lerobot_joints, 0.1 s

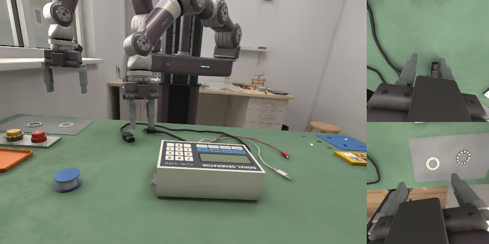R joints 47 19 36 99 0 25 -46, 302 -445 135, 0 0 -100, 0 -100 0, 94. L joints -48 67 7 62 -16 42 78, 449 -190 69, 18 7 -98, 32 -95 -1, 44. Torso joints 737. Camera 1002 -168 266, -93 17 -32, 16 98 8
{"right_j1.pos": 46.5, "right_j2.pos": 19.4, "right_j3.pos": 36.5, "right_j4.pos": 99.0, "right_j5.pos": -0.2, "right_j6.pos": 25.1, "right_j7.pos": -46.4, "right_grip.pos": 100, "left_j1.pos": -48.5, "left_j2.pos": 66.7, "left_j3.pos": 6.7, "left_j4.pos": 61.6, "left_j5.pos": -15.5, "left_j6.pos": 42.1, "left_j7.pos": 78.4, "left_grip.pos": 47, "t1.pos": 737.3}

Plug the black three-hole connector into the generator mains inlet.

{"right_j1.pos": 46.5, "right_j2.pos": 19.4, "right_j3.pos": 36.5, "right_j4.pos": 99.0, "right_j5.pos": -0.2, "right_j6.pos": 25.1, "right_j7.pos": -46.4, "right_grip.pos": 100, "left_j1.pos": -53.2, "left_j2.pos": 71.3, "left_j3.pos": 4.8, "left_j4.pos": 55.7, "left_j5.pos": -15.5, "left_j6.pos": 47.1, "left_j7.pos": 89.1, "left_grip.pos": 47, "t1.pos": 737.3}
